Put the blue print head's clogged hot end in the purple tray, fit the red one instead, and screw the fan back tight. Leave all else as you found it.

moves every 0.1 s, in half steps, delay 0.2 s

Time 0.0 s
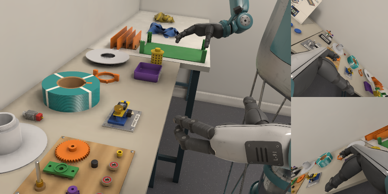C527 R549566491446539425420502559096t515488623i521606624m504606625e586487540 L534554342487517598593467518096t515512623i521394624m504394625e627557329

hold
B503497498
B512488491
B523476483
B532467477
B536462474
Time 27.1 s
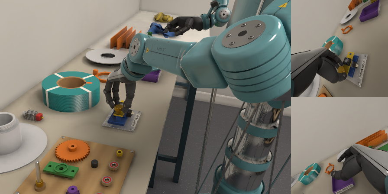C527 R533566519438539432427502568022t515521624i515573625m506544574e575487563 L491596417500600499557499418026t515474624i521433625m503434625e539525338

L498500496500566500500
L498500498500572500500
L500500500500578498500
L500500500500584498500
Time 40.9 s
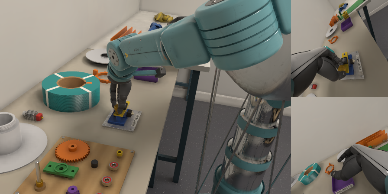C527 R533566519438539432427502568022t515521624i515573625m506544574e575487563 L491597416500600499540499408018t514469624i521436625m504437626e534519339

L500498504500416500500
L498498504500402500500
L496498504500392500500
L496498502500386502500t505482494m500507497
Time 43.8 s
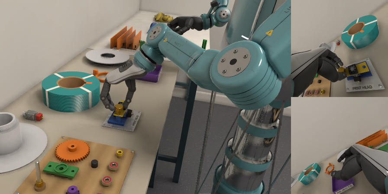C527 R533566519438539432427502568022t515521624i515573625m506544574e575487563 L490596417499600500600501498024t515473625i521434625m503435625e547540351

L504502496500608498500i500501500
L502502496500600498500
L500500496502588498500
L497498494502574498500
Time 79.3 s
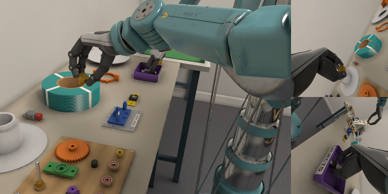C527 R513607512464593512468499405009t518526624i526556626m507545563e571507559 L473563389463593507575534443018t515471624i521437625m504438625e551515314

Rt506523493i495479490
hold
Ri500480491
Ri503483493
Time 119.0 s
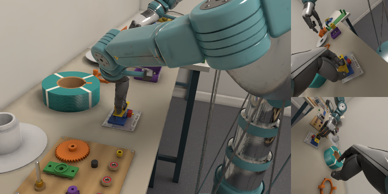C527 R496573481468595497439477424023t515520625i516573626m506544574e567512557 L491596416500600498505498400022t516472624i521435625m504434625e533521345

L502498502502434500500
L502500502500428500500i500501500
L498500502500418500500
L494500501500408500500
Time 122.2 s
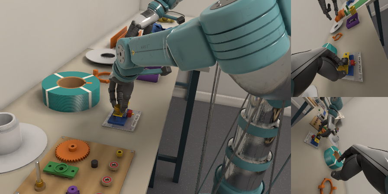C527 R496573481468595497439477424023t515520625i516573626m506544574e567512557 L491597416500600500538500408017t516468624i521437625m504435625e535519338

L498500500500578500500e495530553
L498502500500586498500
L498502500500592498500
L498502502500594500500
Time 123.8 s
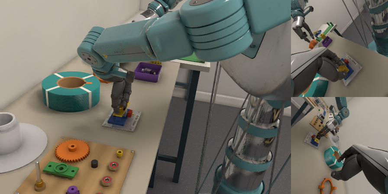C527 R496573481468595497439477424023t515520625i516573626m506544574e567512557 L491597416500600499475499403021t516471624i521435624m504435625e530521354

L500498502502426500500
L502500504502432500500e513500471
L500498504502434500500i500501500
L500500504500428500500
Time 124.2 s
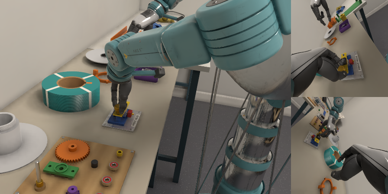C527 R496573481468595497439477424023t515520625i516573626m506544574e567512557 L491596416500600499530499405022t517471624i522434625m504434625e534519340

L498500502500418500500i500502500
L496500500500408500500
L494500499500396502500
L494500499500388502500
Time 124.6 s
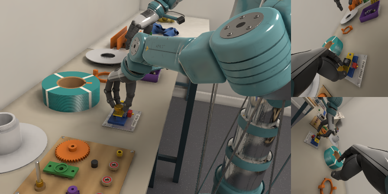C527 R496573481468595497439477424023t515520625i516573626m506544574e567512557 L491596417501600500575499434021t517471624i522436625m504434625e540526338

L496500500498386502500e522556584
L498502498498384500500
L498502498498384500500
L500502500498396500500t500499499e502514608
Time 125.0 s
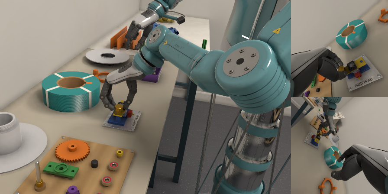C527 R496573481468595497439477424023t515520625i516573626m506544574e567512557 L491596417500600501600500507021t517471624i522436625m504434625e548540350

L502500500498436500500
L502500500498476498500
L502502498
hold
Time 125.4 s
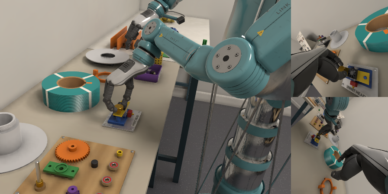C527 R496573481468595497439477424023t515520625i516573626m506544574e567512557 L490596417499600501578500562021t517471624i522436625m504434625e549544369

hold
Lt499500500i499501499
Lt497503501i499498500m500503500
L500502500500502500500m500504500
L500502500500504500500i500497501m500504500
L500500500500508500500t500499500m501500500
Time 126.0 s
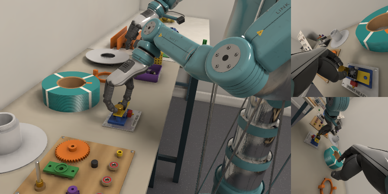C527 R496573481468595497439477424023t515520625i516573626m506544574e567512557 L490596417500600500578500562022t516472624i521434625m504435625e549544370

L500500502500520500500t501491498i500504499m501501499
L500502502500556500500t502484496i500509498m500504498
L500500502500592500500t501484495i500510497m500505498
L502500500502610500500t501488497i500506499e490470390
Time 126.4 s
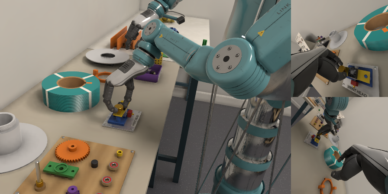C527 R496573481468595497439477424023t515520625i516573626m506544574e567512557 L490596417500600500583500556022t515471624i521433625m504436625e549544368

L502500500502614500500t501487496i499507498m501505498
L502500500502616500500t501485496i499508498m501506498
L502500502502612500500t500484495i499509497e468434433
L502500502502600500500i500509497
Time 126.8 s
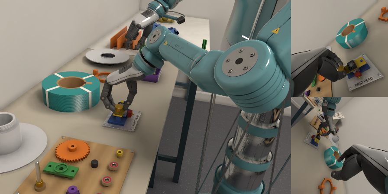C527 R496573481468595497439477424023t515520625i516573626m506544574e567512557 L491597416500600499599500487018t516469624i521436625m504437625e547539348

L502500502502588498500
L502500502500580498500
L502500500500570500500t501486496i499507498m500506498
L500500500502564500500t502484495i499508498
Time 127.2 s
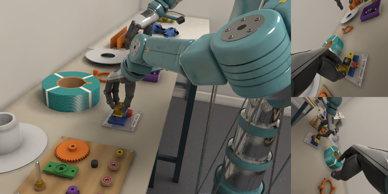C527 R496573481468595497439477424023t515520625i516573626m506544574e567512557 L491597416500600499565499424018t515469624i521436624m504436625e539525338

L500500500500562498500t501486496i499507498
L500500500500570498500t500488496i500506498m501505498
L500500500500580500500t500487496i500507498e495530553
L502500500502588500500t500484495i500509497m501506498
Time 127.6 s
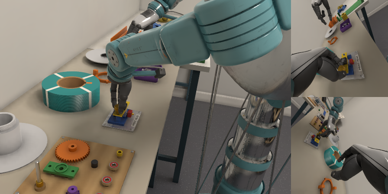C527 R496573481468595497439477424023t515520625i516573626m506544574e567512557 L491597416500600499522499402018t516469624i521436625m504437625e533518341

L502500500502592500500m500506498
L500502500500594500500t500483494i499510497m500508497
L502500502500568500500
L502500502498532500500
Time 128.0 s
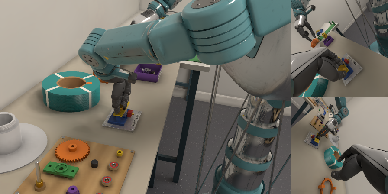C527 R496573481468595498439477424023t515520625i516573626m506544574e567512557 L491597416500600500454500411018t516469624i521436624m504437625e529521362

L502500502498508500500
hold
hold
L502498502500494500500t500488497i500506499m501504499
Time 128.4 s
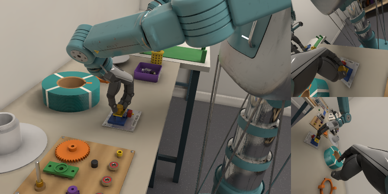C527 R496573481468595497439477424023t515520625i516573626m506544574e567512557 L491597416500600500436500423017t516470624i521437624m504438625e528520368

L502498502500482500500t500497500i500501500m500501500
L502500502498448500500t500501500i500499500m500499500e511506423
L502500500498414502500i500498500m500498500
L502500500500406502500t500500499
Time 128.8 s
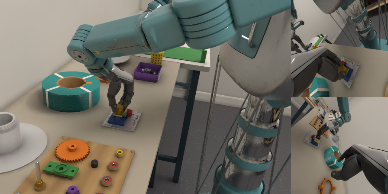C527 R496573481468595497439477424023t515520625i516573626m506544574e567512557 L491596416500600500444500417020t515472624i521437625m504437625e529521361

L500498500502412500500e523494418
L498498502502418500500
L500498502502426500500m500501499
L502500502502432500500e515500468
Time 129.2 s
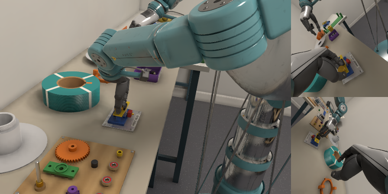C527 R496573481468595497439477424023t515520625i516573626m506544574e567512557 L491596416500600499498499400022t515472624i521435625m504435625e533521345

L502500502502434500500i500501499
L502500502500428500500
L498500502500418500500i500501500
L496500500500408500500
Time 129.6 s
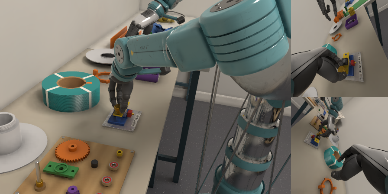C527 R496573481468595497439477424023t515520625i516573626m506544574e567512557 L491596416500600500547500412022t515472624i521435625m504435625e536521338

L496500498500396500500
L496500498498388502500
L496502498498386502500e524556586
L498502498498384500500m499502500
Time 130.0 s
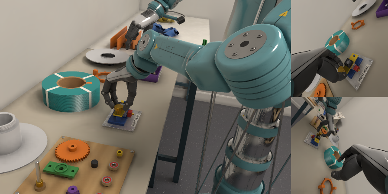C527 R496573481468595497439477424023t515520625i516573626m506544574e567512557 L491596417501600500590499457022t515472624i521436625m504435625e545534342

L498500498498384500500e506528612
L500500500498396500500m500501500
L502500500498436500500m501500500
L504502500498476498500t501499500
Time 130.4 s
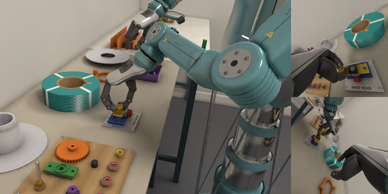C527 R496573481468595497439477424023t515520625i516573626m506544574e567512557 L490596417500600501589500547021t515472624i521436625m503436625e549544366

hold
hold
hold
Li499501499
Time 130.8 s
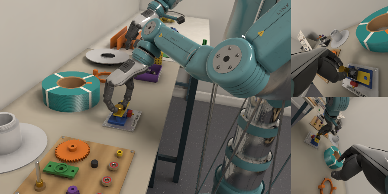C527 R496573481468595497439477424023t515520625i516573626m506544574e567512557 L490596417500600500578500562021t516472624i521436625m504436625e549544370

Lt499499501i500498501m500499501
L500502500500502500500t499498501
L500502500500504500500t499497501i500497501
L500502500500508500500t500495500
L500502500500520500500t500495499i500504499m500503499
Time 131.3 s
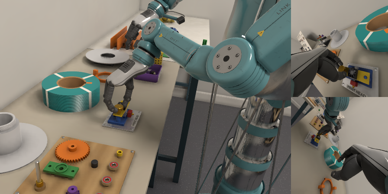C527 R496573481468595497439477424023t515520625i516573626m506544574e567512557 L490596417500600500579500562022t515471625i521433626m504434626e549544370

L500502500500556500500t501488496i500510498m500505498
L500500500500592500500t501482493i500514496m500508497e493484404
L500500498500610500500
L500500500500614500500t501482494m501508498e483456397
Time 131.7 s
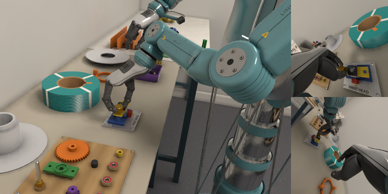C527 R496573481468595497439477424023t515520625i516573626m506544574e567512557 L491597417500600500593500537018t516469624i521436625m504435625e549544364

L502500500502614500500
L502500500502612498500
L502500500502600498500e460430455
L502500500502588500500
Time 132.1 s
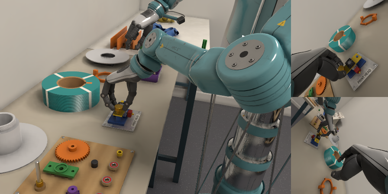C527 R496573481468595497439477424023t515520625i516573626m506544574e567512557 L491597417500600499591500458017t516468624i521437625m504436626e546536344

L502500500502580500500
L500500500502572498500
L500500500500564498500
L500500500500562500500
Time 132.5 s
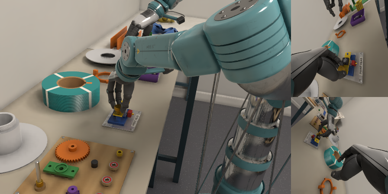C527 R496573481468595497439477424023t515520625i516573626m506544574e567512557 L491597416500600500543500410017t516469624i522437625m504436626e535519339

L500500500500570500500
L500500500500580500500t499481494m500507497e495528555
L500500500500582500500
L500500502502564498500
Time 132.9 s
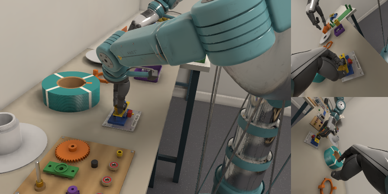C527 R496573481468595497439477424023t515520625i516573626m506544574e567512557 L491597416499600499502499400017t517469624i522437625m504437626e533519343

L500500502500544498500
L502500502500534500500
L502500502500532500500
L500500502500532500500
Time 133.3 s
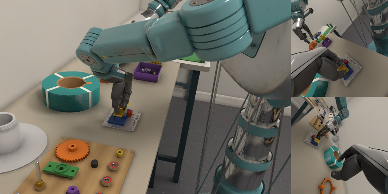C527 R496573481468595497439477424023t515520625i516573626m506544574e567512556 L491597416500600500461500408017t517469624i522437625m504437625e530521355

L500500502500532500500
L502500502498532500500
L502500502498522500500t498481493m501507497
hold
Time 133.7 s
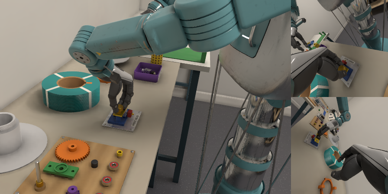C527 R496573481468595497439477424023t515520625i516573626m506544574e567512556 L491597416500600501441500419017t517469624i522437625m504437625e529521364

hold
L502498504500494498500t498485496i499508498m501506498
L502498504500482498500t500494498i500503499m500502499
L500500504500450500500t501500500i500499500m499500500
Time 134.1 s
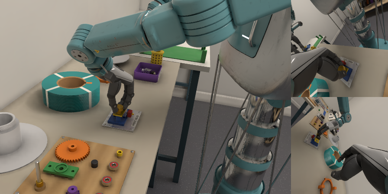C527 R496573481468595497439477424023t515520625i516573626m506544574e567512556 L491597415500600500437500422017t516469624i521437625m504437625e528520368

L500500502500418500500t501500500i500498500m500499500e520510390
L502498502500408500500t500501500i500498500m500498500
L502498502500412500500i500498500m500497500
L500498502502418500500
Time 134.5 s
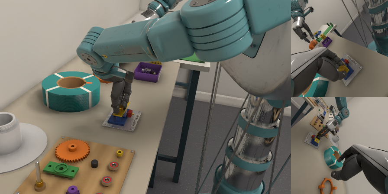C527 R496573481468595497439477424023t515520625i516573626m506544574e567512557 L491596416500600499481499402021t516471625i522435625m504435626e532521350

L502500502502424500500
L502500502502430500500i500501500
L502500502502432500500e522516478
L500500502502428500500t500501500
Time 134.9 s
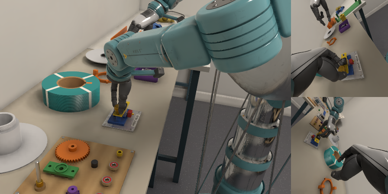C527 R496573481468595497439477424023t515520625i516573626m506544574e567512557 L491596416500600499530499405024t516472625i522434625m504433625e534520341

L498500502500418500500
L496500500500408500500i500499500
L494500501500396502500
L494500501498388502500e534566565
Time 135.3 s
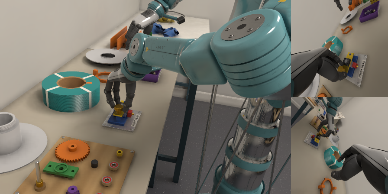C527 R496573481468595497439477424023t515520625i516573626m506544574e567512557 L491596417501600500575499434024t516473624i522435625m504433625e541527338

L496498500498384502500t499501500
L496500500498384500500
L498502500498386500500e508528612
L500502498498396500500
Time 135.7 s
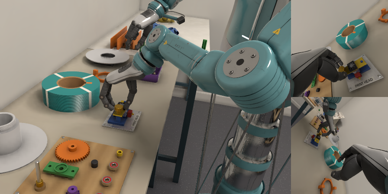C527 R496573481468595497439477424023t515520625i516573626m506544574e567512557 L490596417500600501600500508025t516473624i522434625m504433625e548540350

L502500500498436500500
L504502500498476498500
hold
hold
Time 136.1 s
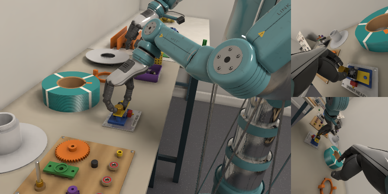C527 R496573481468595497439477424023t515520625i516573626m506544574e567512557 L490596417500600501578500562025t515474624i522434625m504433625e550545369

Lt500499500i499499501m501501500
L500500500500502500500t500494500i499503501m501505500
L500500500500504500500i500504500m500505500
L500502500500508500500t500495500i500507500m500505500
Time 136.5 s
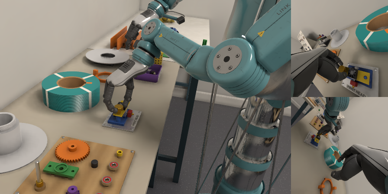C527 R496573481468595497439477424023t515520625i516573626m506544574e567512557 L490596417500600500578500562025t515473624i521433626m504434625e549545370

L500502500500518500500t500496499i500504499m500502499
L500502502500552500500t500489497i499508498m500504498
L502502502500590500500t501481494i499512496m500506497e494486408
L502502500500610500500t501480493i499513495
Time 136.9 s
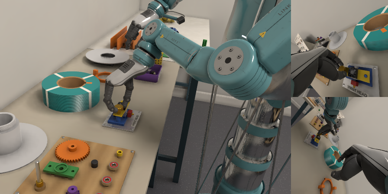C527 R496573481468595497439477424023t515520625i516573626m506544574e567512557 L490596417500600500585500553019t516470625i521436626m504436626e550545368

L502502500500614500500t502479493i500514495m501508497
L502502500500614498500e478446410
L502502500502612498500i499513496
L502502500502602498500
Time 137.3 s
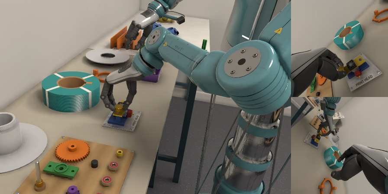C527 R496573481468595497439477424023t515520625i516573626m506544574e567512557 L491596417500600499598500478017t515469624i522438625m504437625e548540349

L504502500502590500500
L502502500502582500500
L502502498500572498500
L500502498500566498500
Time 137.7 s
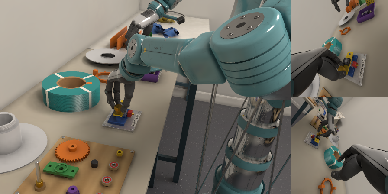C527 R496573481468595497439477424023t515520625i516573626m506544574e567512557 L491596416500600500559500420017t515469624i521437626m504437625e540526338

L500502500500566500500
L498502500500572500500
L498502500500582500500
L500502500500580498500
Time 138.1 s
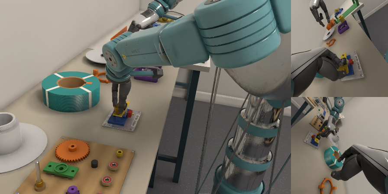C527 R496573481468595497439477424023t515520625i516573626m506544574e567512557 L491596416499600499508499400017t517469624i521437626m504437625e533519343

L500500500500562498500
L502500500500542500500
L502502500500534500500t499480493
L500502502500532500500m500506498
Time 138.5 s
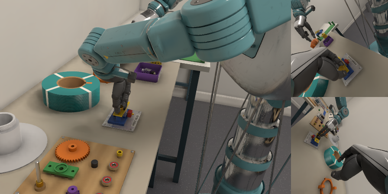C527 R496573481468595497439477424023t515520625i516573626m506544574e567512557 L491596416499600500463500407017t517469625i521437626m504438625e530521355

L500502502500532498500t498485495i500510497m500505498
L500502502500530500500t499483494i500511496
L500500502498530500500t499480494i499513496m501506498
L500500502498520500500t500479493m501507498
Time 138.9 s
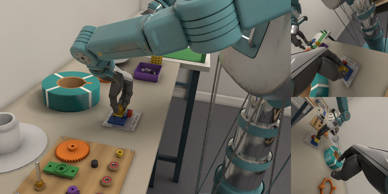C527 R496573481468595497439477424023t515520625i516573626m506544574e567512557 L491596416500600500445500416017t516470624i521437626m504437625e529521362

hold
hold
L500500502500494500500t500483495i500510497m500505498
L500500502500482500500t500494498i500504499m500502499
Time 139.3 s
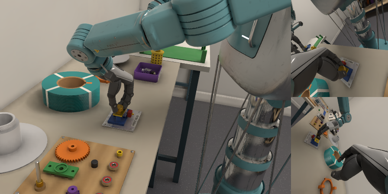C527 R496573481468595497439477424023t515520625i516573626m506544574e567512557 L491596416500600500436500423017t516469624i521438626m504437626e528520368

L500502502500448500500t500501500i500499500m500499500
L500500502500414500500t500501500m500499500
L500500500500404500500t500501500i499498500m500498500e528504391
L502500500500410500500t500501500i499498500m500498500
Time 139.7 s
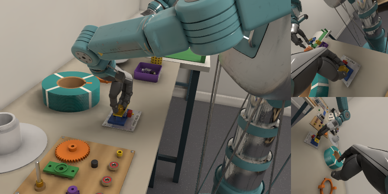C527 R496573481468595497439477424023t515520625i516573626m506544574e567512557 L491596416500600499458499409020t516472625i521436626m504436626e529521361

L502498502502416500500t500503500i500497500m500497500
L502498502502424500500i500497500m500497500
L502500502502430500500t500501500i500497500m500498500e517504470
L500500502502432500500
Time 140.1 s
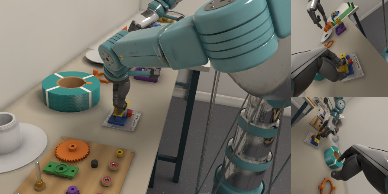C527 R496573481468595497439477424023t515520625i516573626m506544574e567512557 L491596416500600499520499402025t516473625i521434626m504433626e534520342

L500500502502424500500
L498500502500416500500
L496500500500406500500i500501500
L494500501500396502500m500501500
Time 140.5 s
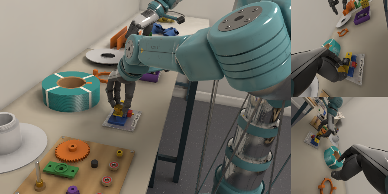C527 R496573481468595497439477424023t515520625i516573626m506544574e567512557 L492596417501600500566499425027t516474625i521432626m504432626e539524337

L494500501498388502500e533564571
L496500500498384500500
L498500498498384500500
L500502498498384500500e506526614
